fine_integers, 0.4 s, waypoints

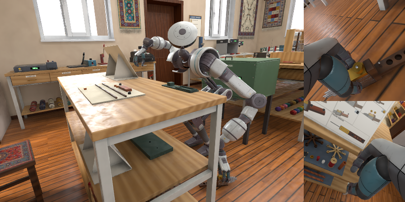R 466 -431 896, -1 0 -100, 100 0 -1, 30, tips 21 33 153, 30 83 154, 6 83 154. L 197 497 65, 0 0 -100, -29 -96 0, 27, tips 22 -32 154, 30 -80 155, 6 -80 155. Camera 1108 1272 1034, -39 -88 -29, -91 42 -4
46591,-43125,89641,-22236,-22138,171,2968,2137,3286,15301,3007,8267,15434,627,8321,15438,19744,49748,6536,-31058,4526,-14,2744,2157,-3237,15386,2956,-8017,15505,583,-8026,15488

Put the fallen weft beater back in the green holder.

46588,-43128,89642,-22237,-22137,171,2939,2145,3265,15304,3004,8272,15432,629,8327,15435,19747,49742,6542,-31058,4526,-15,466,2345,-5351,14744,2961,-6495,14975,573,-7134,15162
